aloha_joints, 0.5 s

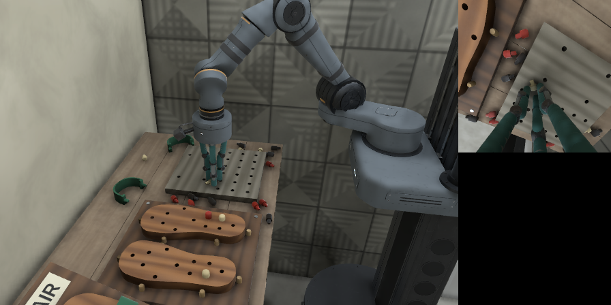R joints 22 -47 31 107 -13 50 122, 531 94 23, 0 0 -100, 94 -33 0, 20. Torso joints 695. Camera 340 926 648, 15 -83 -54, -98 -17 0
[0.383, -0.824, 0.539, 1.860, -0.230, 0.869, 2.126, 0.15, 0.695]

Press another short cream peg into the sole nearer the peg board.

[0.164, -0.743, 0.573, 1.627, -0.509, 1.268, 1.964, 0.14, 0.695]
